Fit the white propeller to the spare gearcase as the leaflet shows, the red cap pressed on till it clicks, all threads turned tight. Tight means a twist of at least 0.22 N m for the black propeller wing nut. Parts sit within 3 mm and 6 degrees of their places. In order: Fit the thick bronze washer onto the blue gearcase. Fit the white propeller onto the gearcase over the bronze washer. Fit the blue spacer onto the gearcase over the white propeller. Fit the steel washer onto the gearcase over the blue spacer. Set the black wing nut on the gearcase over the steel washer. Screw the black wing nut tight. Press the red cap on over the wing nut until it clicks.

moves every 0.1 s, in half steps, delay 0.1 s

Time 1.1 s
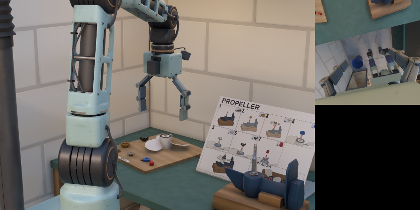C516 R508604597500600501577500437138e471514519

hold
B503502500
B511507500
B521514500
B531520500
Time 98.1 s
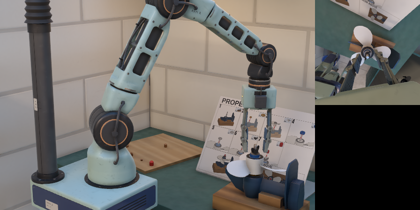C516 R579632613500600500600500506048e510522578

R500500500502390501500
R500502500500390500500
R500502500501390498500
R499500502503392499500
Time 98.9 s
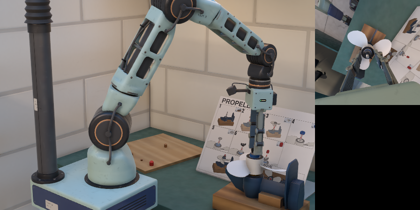C516 R579632612500600500484500599048e513523570

hold
hold
R500500500502502501461
hold
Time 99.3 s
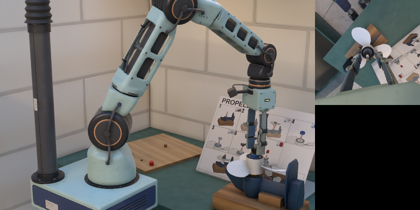C516 R579632612500600500467500594048e514523569

R500500500500500500500
hold
hold
hold
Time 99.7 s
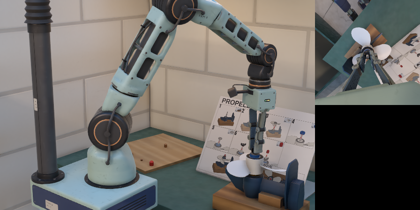C516 R579632613500600500467500594017e514523569

hold
hold
R500500500500544500500
R500500500498590499500
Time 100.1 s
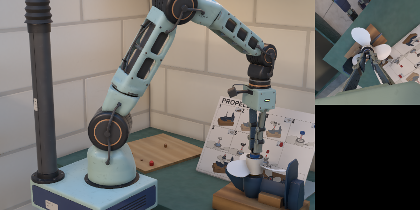C516 R579632613500600500471500596017e514523569

R500500500498604499500
R500500500498604499500
R500500500497604501500
R500500500497606501500
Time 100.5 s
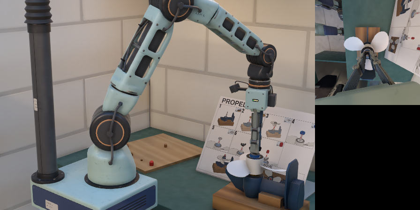C516 R579632613500600500547500588017e512522573

R500500500498604499500
R500500500498604499500
R500500500500604500500
R500500500500604500500
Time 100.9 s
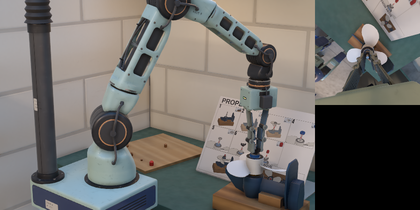C516 R579632612500600500596500528017e510522576

R500500500499604502500
R500500500499606502500
R500500500498606499500
R500500500498602499500
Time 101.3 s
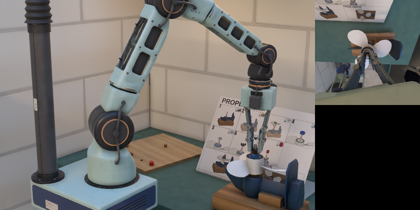C516 R579632612500600500587500450017e509522579

R500500500500604500500
R500500500500604500500
R500500500497604501500
R501500498497604501500
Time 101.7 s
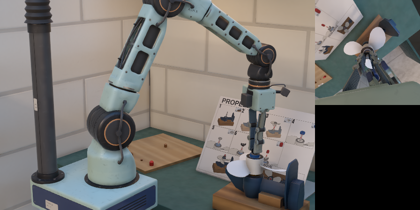C516 R579632613500600500526500403017e507522582

R501500498498606499500
R501500498498604499500e498500508
R501500498500602500500
R501500498500604500500
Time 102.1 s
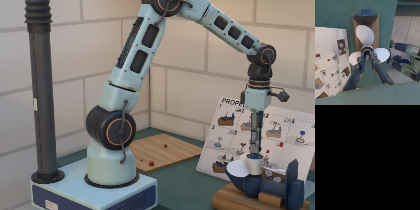C516 R579632613500600500449500414017e506522585

R501500498497604501500
R501500498497606501500
R501500498498604499500
R501500498498604499500
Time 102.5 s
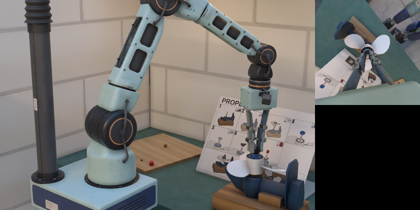C516 R579633613500600501403500477017e505522588

R501500498497604501500
R501500498497604501500
R501500498498604499500
R501500498498600499500
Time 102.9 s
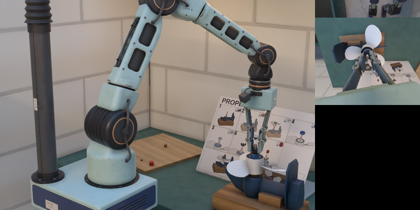C516 R579633613499600500416499554017e504522592

R501498498498574499500
R501498498498550499500
R501498498498538499500
R501498498500534500500
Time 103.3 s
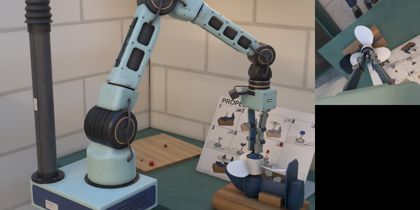C516 R579633613500600500452500588017e503523595

R501498498500526500500
R501498498500518500500
R503500499500514500500e497504512
R501500498500514500500e494506522
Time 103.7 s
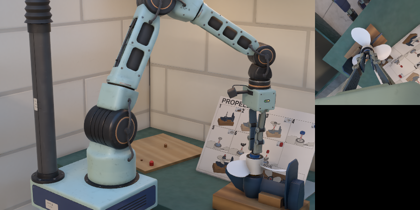C516 R579633613500600500468499595017e502523596

R501500498498514499500e491508527
R503498499498512499500e491508527
hold
hold
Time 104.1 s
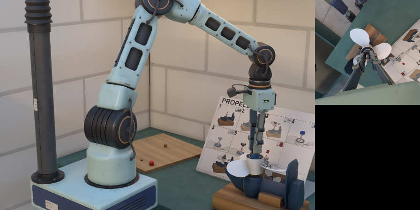C516 R579633613500600500475500597017e501525601

hold
R503498499500502500515
hold
R500500500498502499500
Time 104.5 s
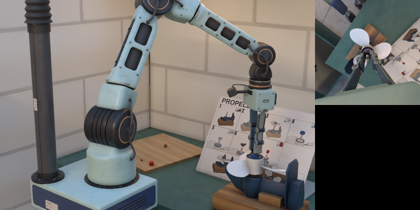C516 R579632612500600501476499597024e501525601

hold
R499500502
hold
hold
hold
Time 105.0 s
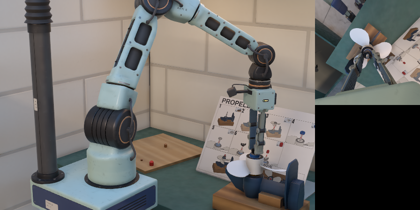C516 R579633612500600500477500597033e500525601

R500476500e491496499
R495454504500496500500e480492498
R476450525500480500500
R457464549500460500500
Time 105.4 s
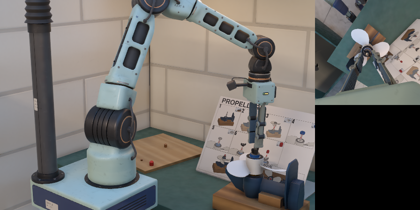C516 R578626613500600500473500596033e498524601

R443490564500444500500
R434516570499436502500
R432530573501426503500
R432534573502420501500
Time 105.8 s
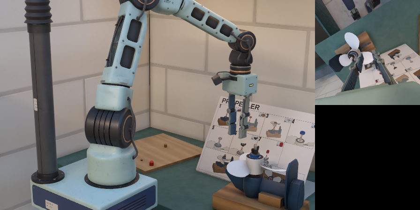C516 R565625628500600500434500575033e491520598

R434536570502416501500
R437536569500414500500
R438534568502412501500
R440532564502412501500
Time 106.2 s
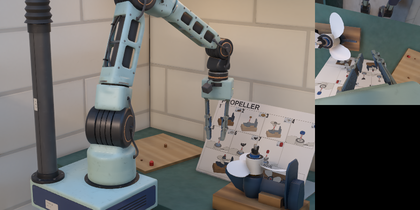C516 R550633644500600499402500519033e488520599

R441532563502412501500
R443534564502412501500
R443532564502412501500
R441532563502410501500
